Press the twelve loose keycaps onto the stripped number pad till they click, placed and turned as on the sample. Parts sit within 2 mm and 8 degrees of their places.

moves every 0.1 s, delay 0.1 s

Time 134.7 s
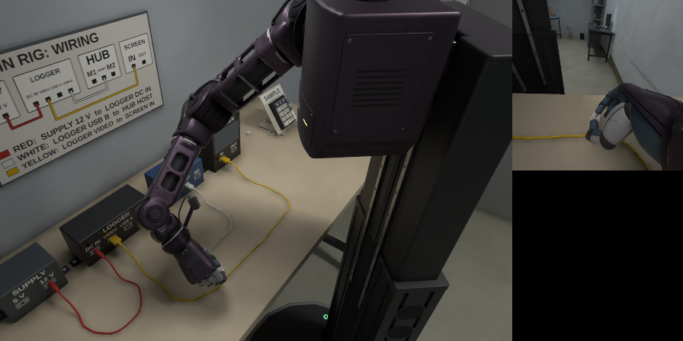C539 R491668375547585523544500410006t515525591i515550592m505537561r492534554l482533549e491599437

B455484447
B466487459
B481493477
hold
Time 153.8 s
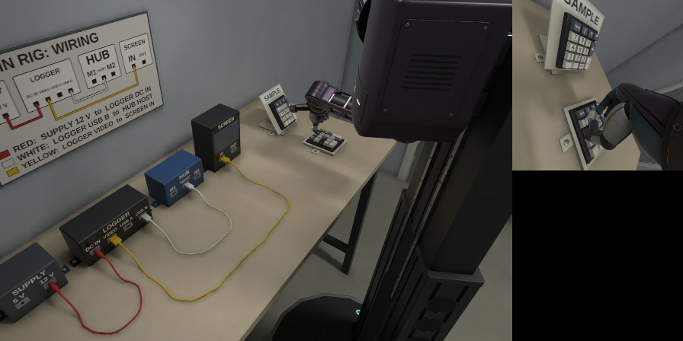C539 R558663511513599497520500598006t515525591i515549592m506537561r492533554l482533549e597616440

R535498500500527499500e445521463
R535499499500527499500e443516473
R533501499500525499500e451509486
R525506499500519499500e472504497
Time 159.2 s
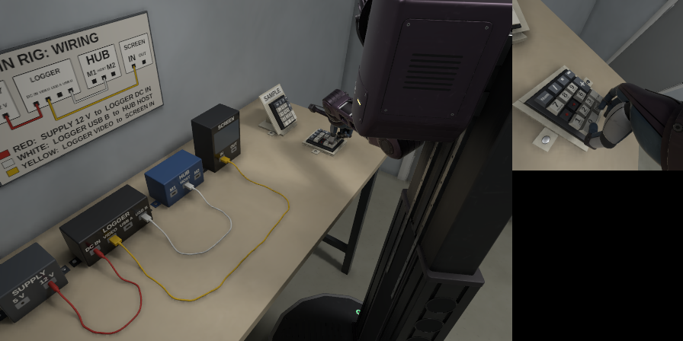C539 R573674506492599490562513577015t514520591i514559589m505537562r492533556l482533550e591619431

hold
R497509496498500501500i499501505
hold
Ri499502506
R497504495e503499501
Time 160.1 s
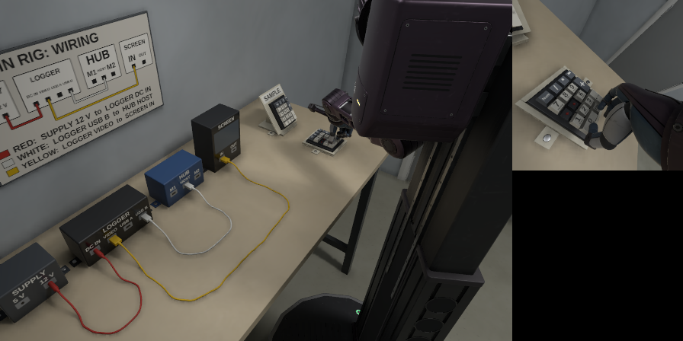C539 R572672506492599490562513577016t514520591i514561595m505537562r492533556l482533550e590620429

R499468498i500499497e406514481
R500469496i500499497e405505492
R500473496e422497503
R501481497499500499500e448494507
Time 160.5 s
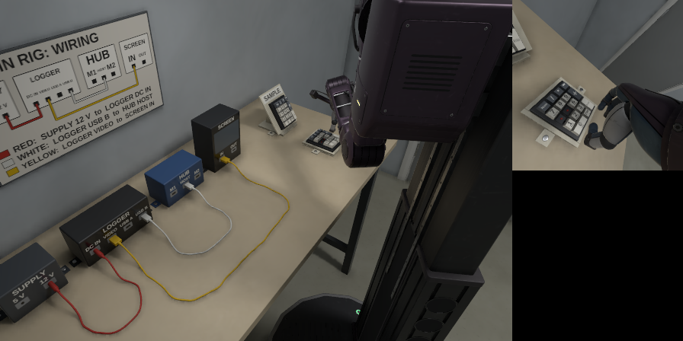C539 R572659506490599490562514577016t514520591i514560592m505537562r492533556l482533550e557623425

Re472496506
hold
hold
hold
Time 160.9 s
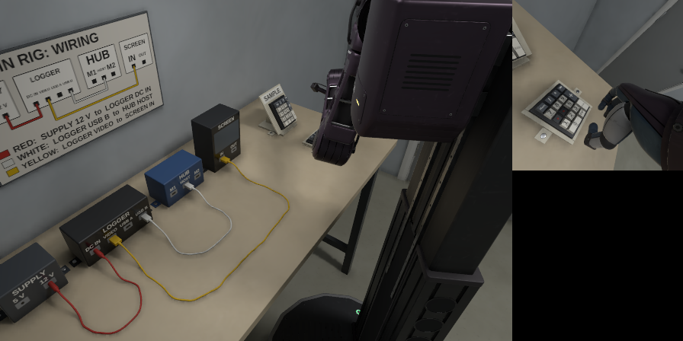C539 R572656505491599489562514577016t514520591i514560592m505537562r492533556l482533550e550622426

B501500501
B508503510
B522509527
B535516544
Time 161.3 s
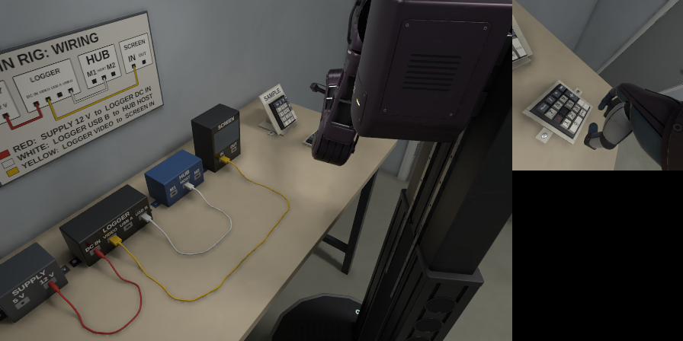C539 R571656505491599489561514578016t514520591i514560592m505537562r492533556l482533550e548622425

B545521556
B549523561
B547522559
B538518548
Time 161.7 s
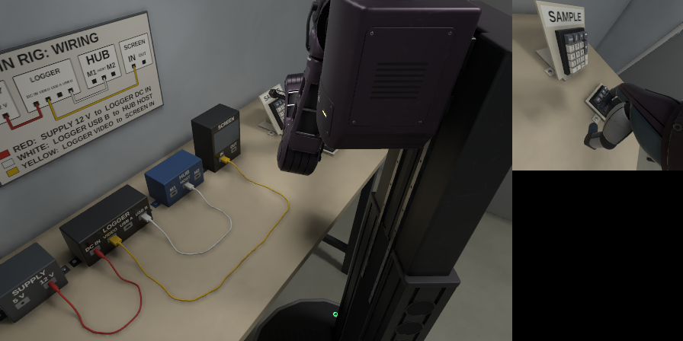C539 R534656496493599488549514586016t514520591i514560592m505537562r492533556l482533550e525621414

B525511532
B510505513
hold
hold
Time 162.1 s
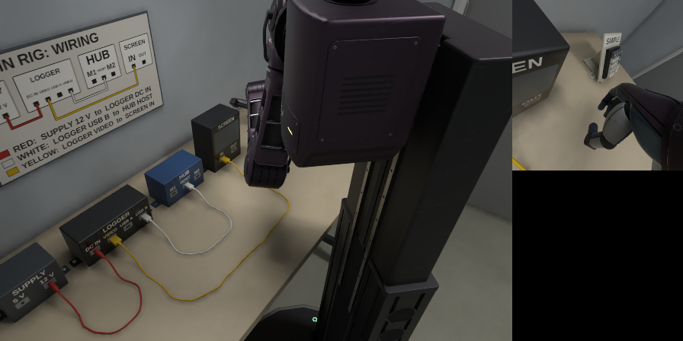C539 R511656486494599487540514591016t514520591i514560592m505537562r492533556l482533550e511622405

hold
hold
hold
hold
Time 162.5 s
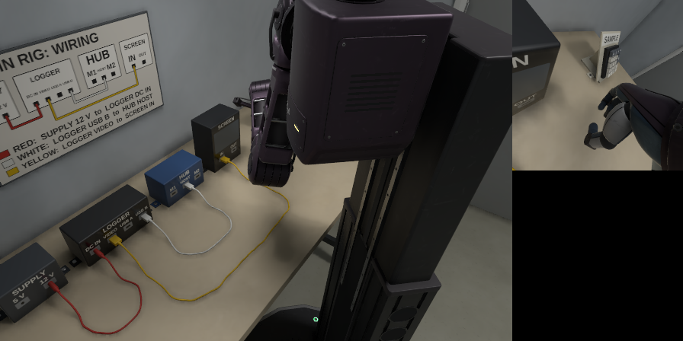C539 R512656487494599487540514591016t514520591i514560592m505537562r492533556l482533550e511622405

hold
hold
R500499499
Re491502501
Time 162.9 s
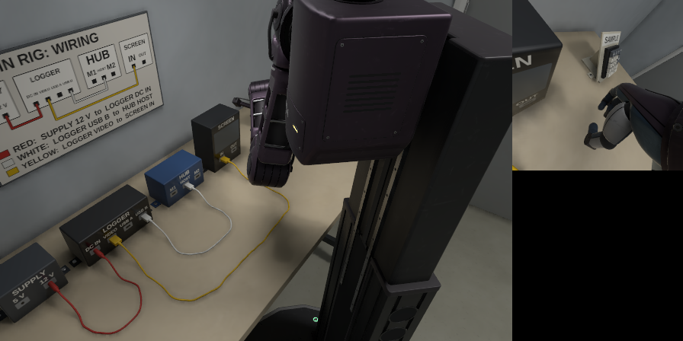C539 R512656487494599487540514591016t514520591i514560592m505537562r492533556l482533550e511622405

Re481504501
R499499499e472506503
Re466506504
Re461506507
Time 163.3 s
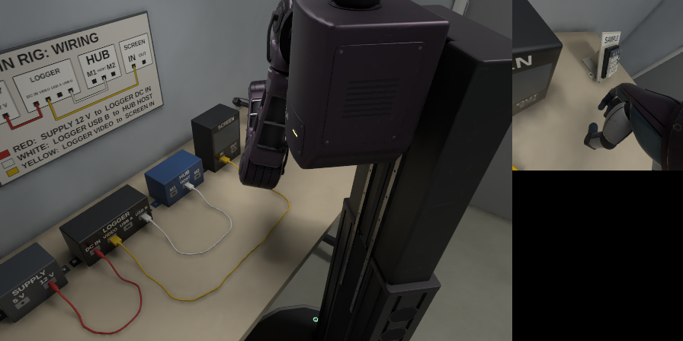C539 R512656487494599487540514591016t514520591i514560592m505537562r492533556l482533550e502623405

Re459505509
R500499499e459504512
Re461503514
Re463502515
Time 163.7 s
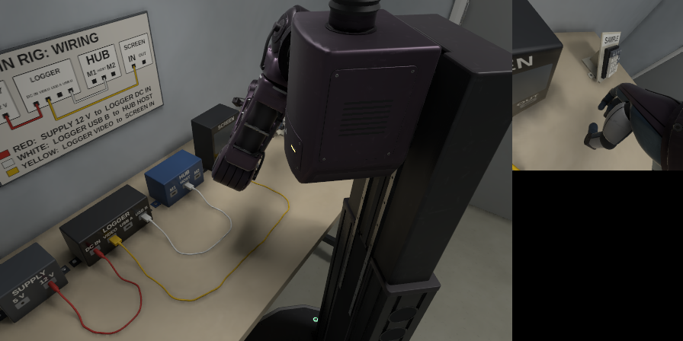C539 R512656487493599488540514591016t514520591i514560592m505537562r492533556l482533550e490625408

Re468501515
R500500499e472500514
Re478499512
Re483499510
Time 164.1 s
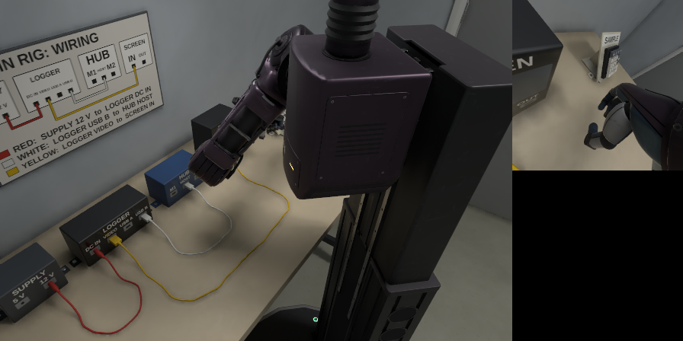C539 R512656487494599488540514591016t514520591i514560592m505537562r492533556l482533550e475625414

Re489500508
R500500499
hold
hold
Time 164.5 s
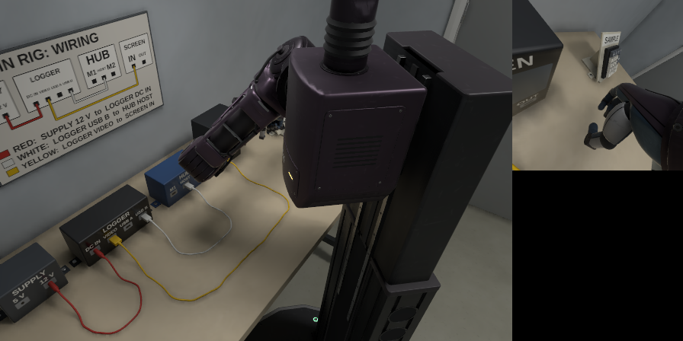C539 R512656487494599487540514591016t514520591i514560592m505537562r492533556l482533550e473625416

hold
R500487499e485485511
R498473498e471469518
R488465491e460450511
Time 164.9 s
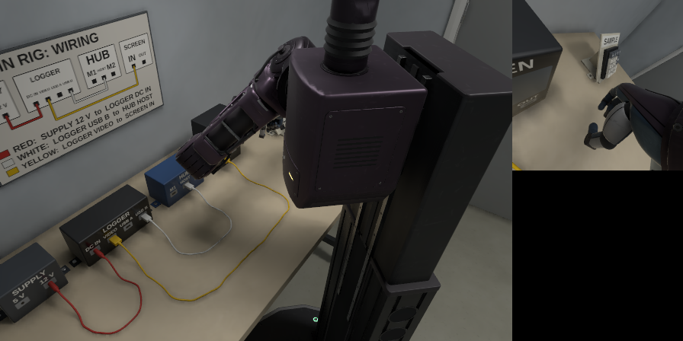C539 R512653487494599488540514591016t514520591i514560592m505537562r492533556l482533550e471624417

R476468481e458439492
R463478472e460431469
R455488466e468428454
R451495464500498500500e478426447
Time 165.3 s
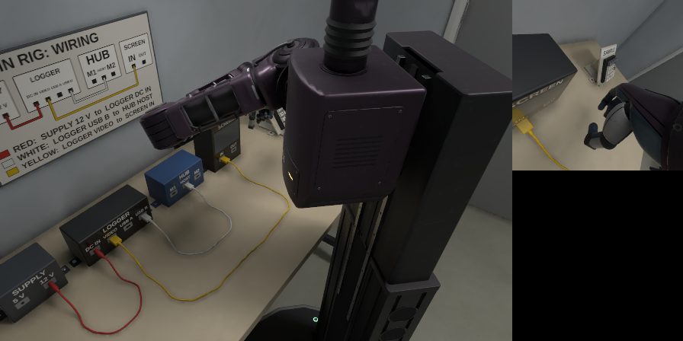C539 R502642480494599488540514591016t514520591i514560592m505537562r492533556l482533550e456602415

R452497464500496500500e489428451
R455498467500491500500e498440456
R460499471501486500500e504454464
R467500476501481500500e506471471
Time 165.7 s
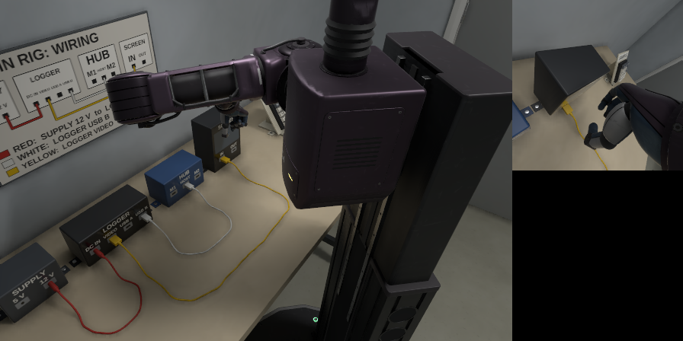C539 R484641467495599487533514594016t514520591i514560592m505537562r492533556l482533550e450576396

R473500480501478500500e507484478
R475501482501474501500e506491481
R475501482501471501500e506494484
R475501481501469502500e505494488
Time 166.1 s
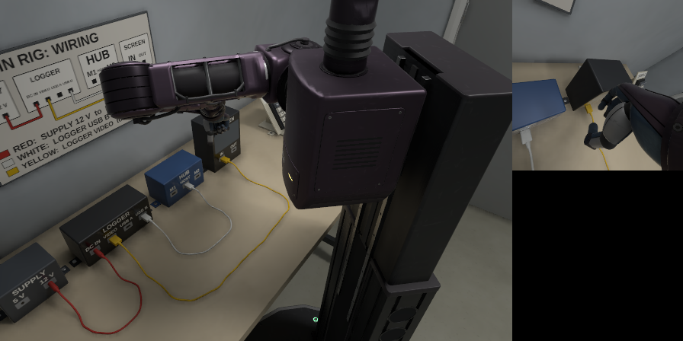C539 R473642459498599488502512599016t514520591i514560592m505537562r492533556l482533550e453567386

R474501481501468502500e504493492
R474502481501468502500e502491495
R474501481501468502500e501489498
R474501480501468502500e500486504
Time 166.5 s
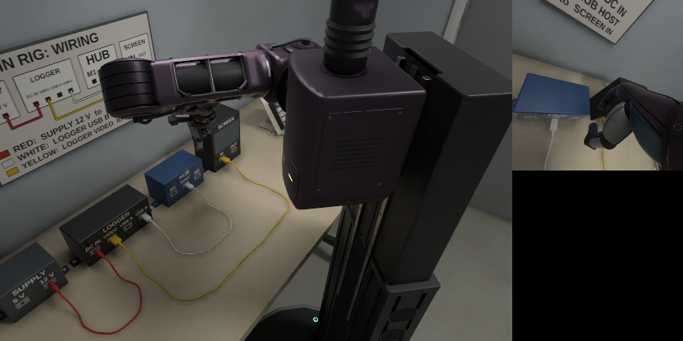C539 R461642451501599490456510589016t514520591i514560592m505537562r492533556l482533550e455563382

R474501480501468502500e499485507
R473501480501467502500e498484512
R473501481500467503500e496482517
R474501481500468502500e496479522
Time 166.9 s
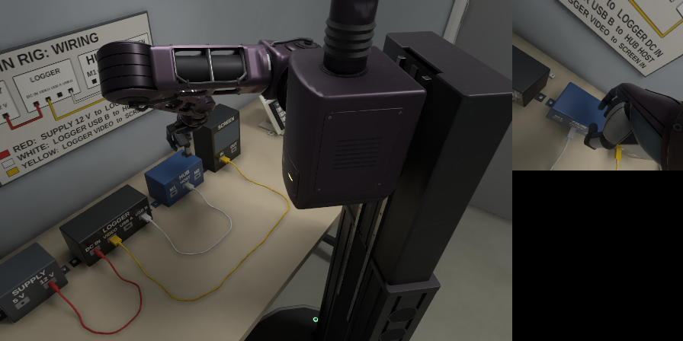C539 R451643444503600492423507563016t514520591i514560592m505537562r492533556l482533550e454557386

R474501481500468502500e496477526
R474501480500468502500e497477529
R474501480499468503500e497478533
R473501480499468502500e499478536
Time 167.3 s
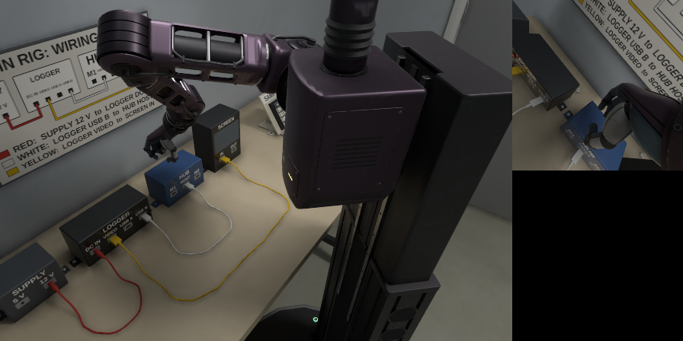C539 R441644438504600493405506530016t514520591i514560592m505537562r492533556l482533550e453551393

R473500480499468502500e500483531
R473500480499467502500e500492521
R474500480498467502500e498501511
R475501480498468502500e497506507
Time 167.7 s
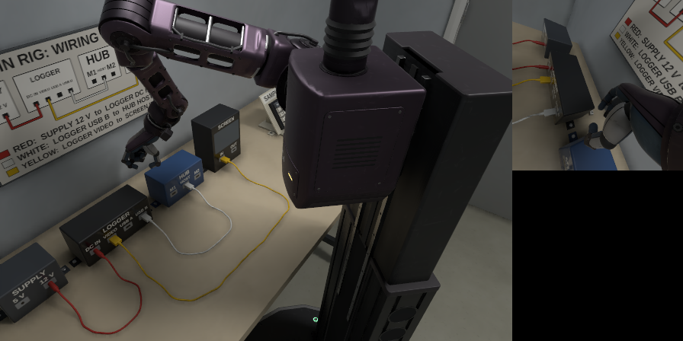C539 R431644430504600494401503487016t514520591i514560592m505537562r492533556l482533550e453544404

R474502482498468501500e496509507
R470506489498469501500e494517514
R467510500498471501500
R467517519499480501500
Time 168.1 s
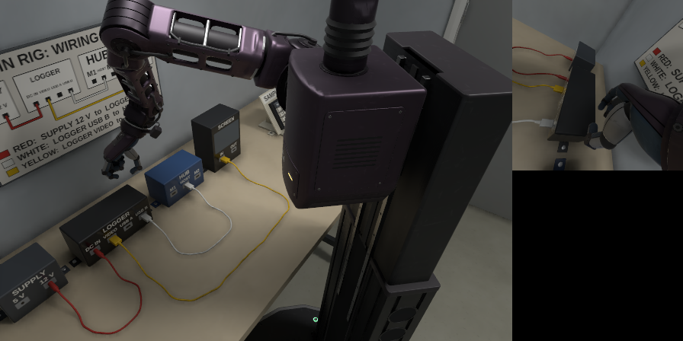C539 R418647425506600493418501443016t514520591i514560592m505537562r492533556l482533550e450550409

R471524534500490501500
R479533536500497501500e495551528
R485540529
R493541516e501554512
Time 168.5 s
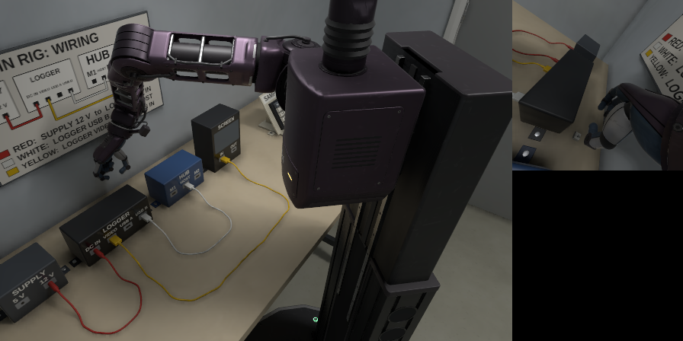C539 R409657436507600493424501435016t514520591i514560592m505537562r492533556l482533550e448563418

R498538506
R502531499
R502525497
R502515498e503517499
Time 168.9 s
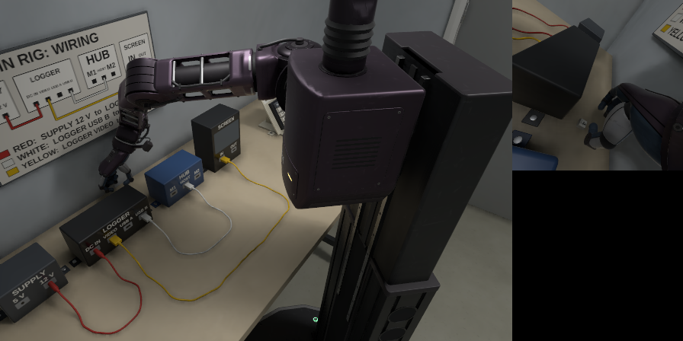C539 R408671439506600493424500435016t514520591i514560592m505537562r492533556l482533550e449580421

hold
hold
hold
hold
hold
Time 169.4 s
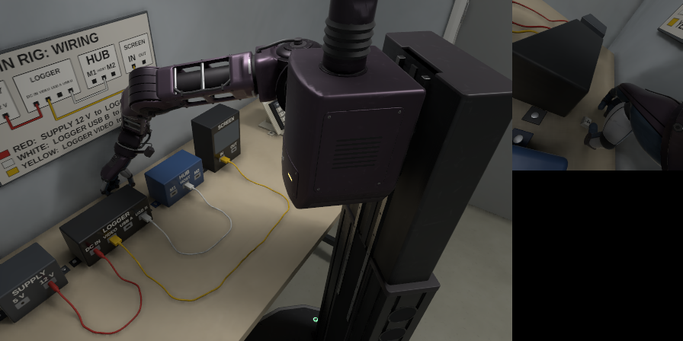C539 R408673439506600493423500436016t514520591i514560592m505537562r492533556l482533550e450585421

hold
R502498499
hold
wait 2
R501510499502496501500
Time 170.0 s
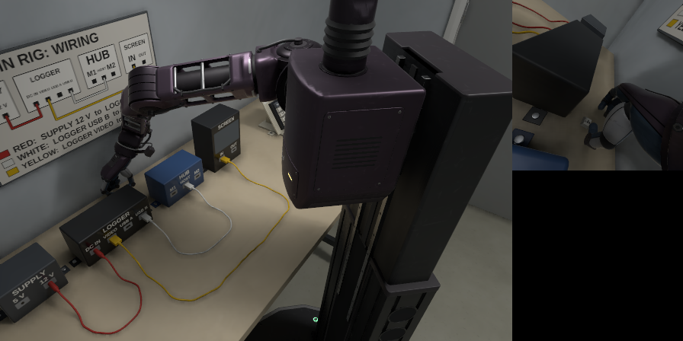C539 R408673439506600493423500436016t514520591i514560592m505537562r492533556l482533550e450584420

R501520499503493503500
R501523499503494503500e507527501
R501518499e506523501
R501510498
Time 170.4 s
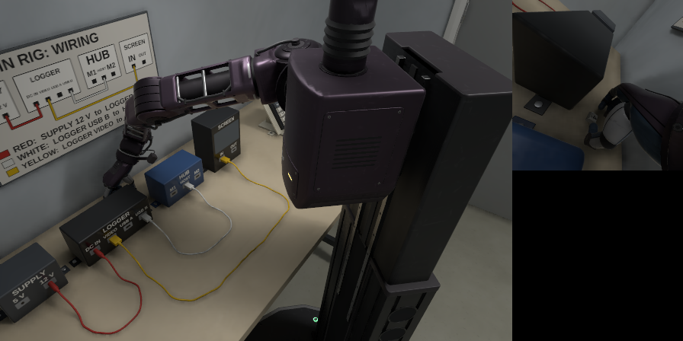C539 R408681439503600497428500431016t514520591i514560592m505537562r492533556l482533550e452592421

hold
hold
hold
R501499500500499500500t501505500i501495500
hold
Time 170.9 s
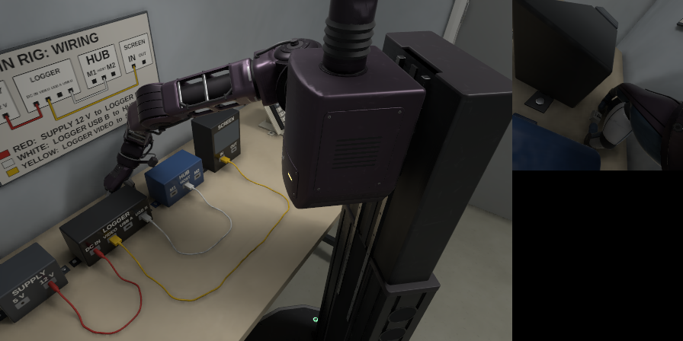C539 R408682439503600497428500431016t514520591i514560592m505537562r492533556l482533550e452593421

Rt500504500i500495500
Ri501495500
Rt500501500i501495500
Rt500502500i501495500
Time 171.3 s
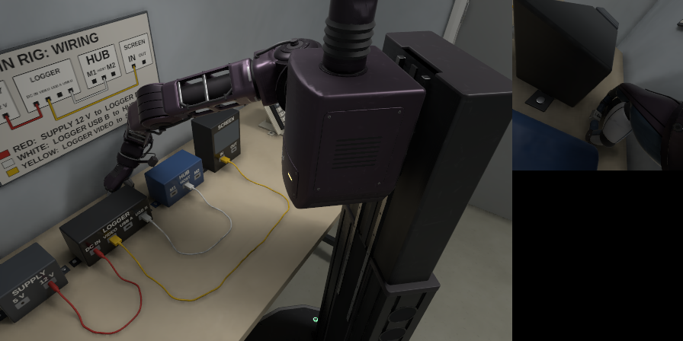C539 R408682439503600497428500430008t515525591i515553592m506537562r492533556l482533550e452594421

Rt500503500i500495500
Rt500499499i500499499
Ri500499499m500500499r500500499
R501500499t500500499l500500499
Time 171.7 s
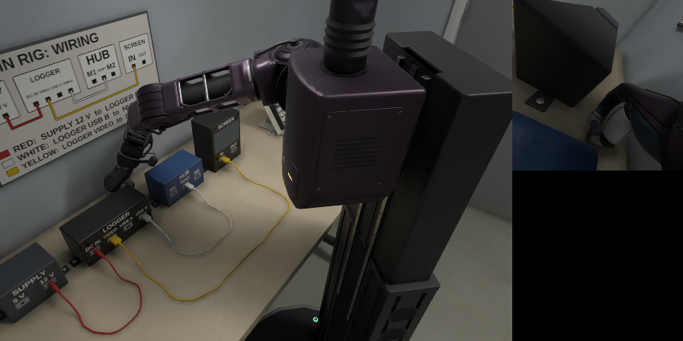C539 R408682439503600497428500430006t514524590i515550592m506537562r492533556l482533550e452594421

Rt500502500i500499500r500501498
Rm500500499
Rt500501500
Ri500498499
hold
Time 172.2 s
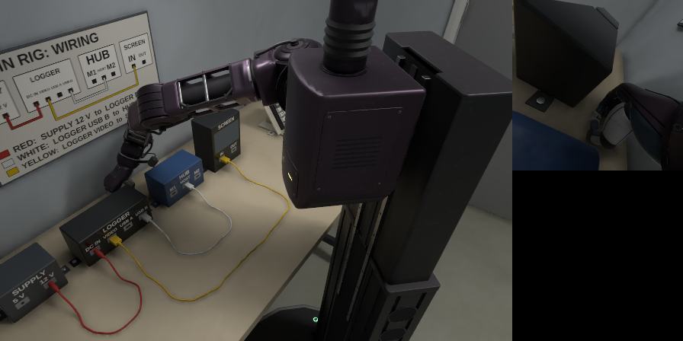C539 R408682439503600497428500430006t514525591i515550592m506537561r492534554l482533549e452594421

R501497499
R501485499
R501471499
R501454499
R501444499e490455487
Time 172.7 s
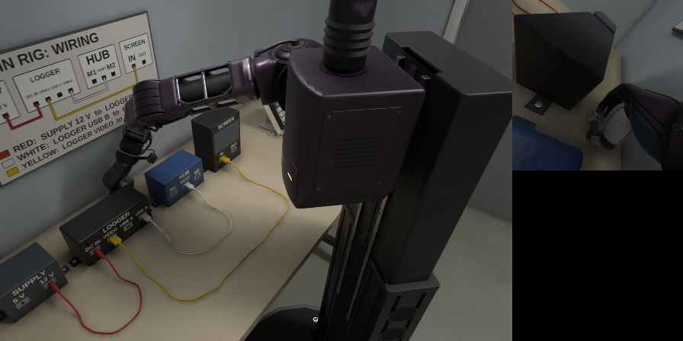C539 R408675439503600497428500430006t514525591i515550592m506537561r492534554l482533549e450586417

R501438500e493448488
R501437500
R501437499e501440498
R501439499e505439503
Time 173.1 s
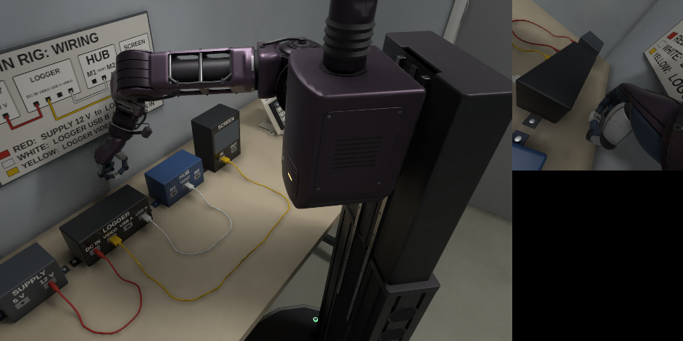C539 R408655439503600497428500430006t514525591i515550592m506537561r492534554l482533549e448571414

R502449499e507449507
R502461500e507464506
R501478499e505479504
hold
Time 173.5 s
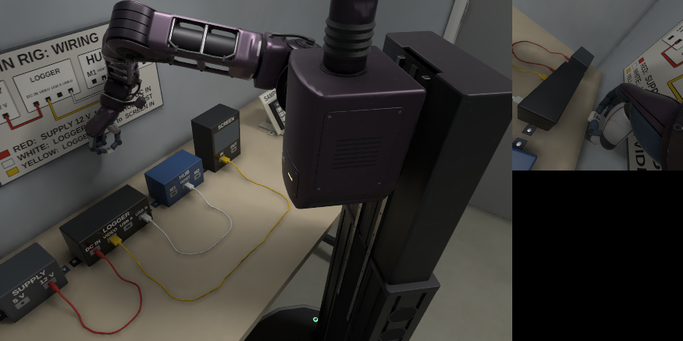C539 R408635439503600497428500430006t514525591i515549592m506537561r492534554l482533549e450551415

hold
hold
B497498497
B488494490
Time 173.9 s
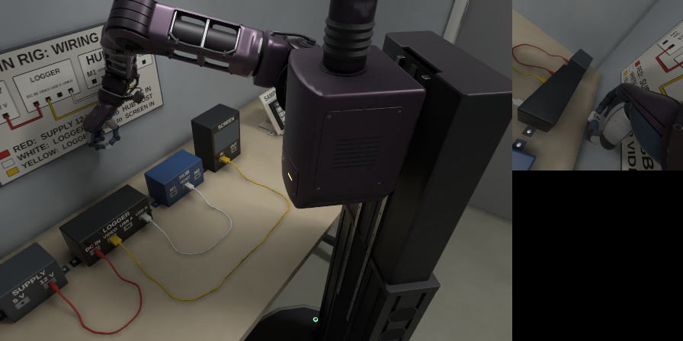C539 R408633439503600497428500430006t514525591i515549592m506537561r492534554l482533549e451549416

B475487479
B463481468
B453477460
B447475455
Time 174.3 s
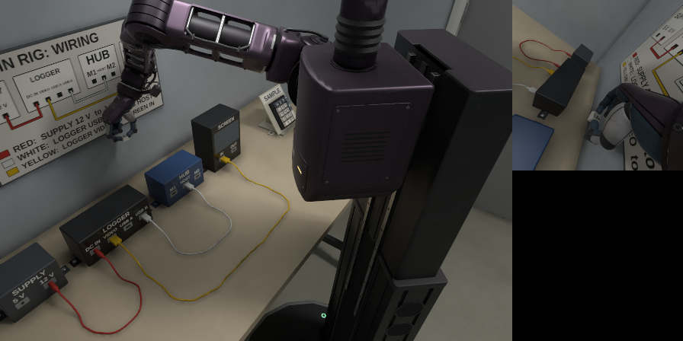C539 R424633456503600497424500435006t514525591i515549592m506537561r492534554l482533549e468548433

B445473453
B448474455
B453477460
B462481467
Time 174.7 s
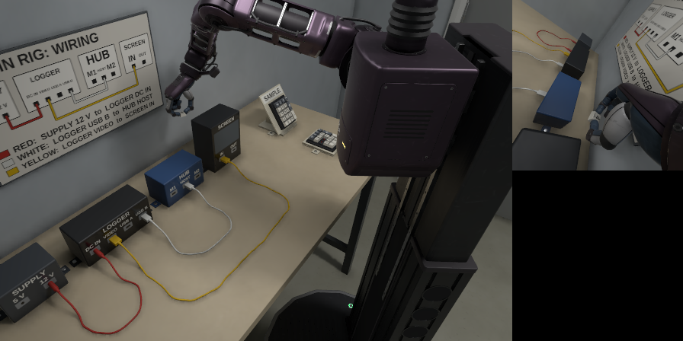C539 R453633483502600496416500445006t514525591i515549592m506537561r492534554l482533549e490549452

B474487477
B487494489
hold
hold
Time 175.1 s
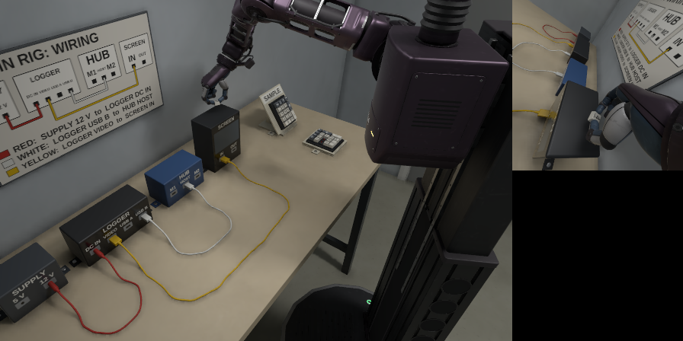C539 R473632497502600496413500451006t514525591i515549592m506537561r492534554l482533549e507549463

hold
hold
hold
hold
